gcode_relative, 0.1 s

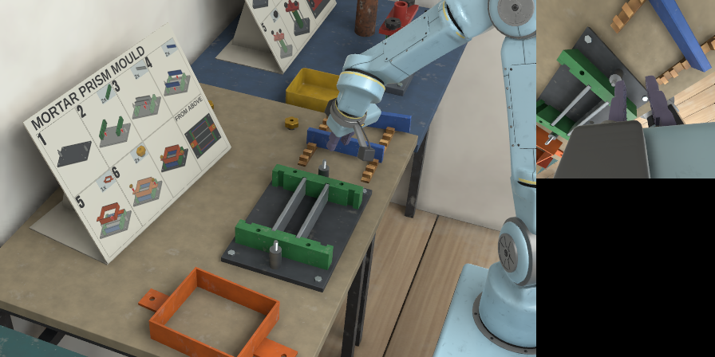R 485 -171 902, 28 -16 -95, -51 -86 -1, 25. Camera 102 1130 1893, 29 -72 -63, -92 -39 2

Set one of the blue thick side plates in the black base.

G91 G1 X-4.4 Y-17.9 Z-1.3 A0.0 B0.0 C5.6 S30.4
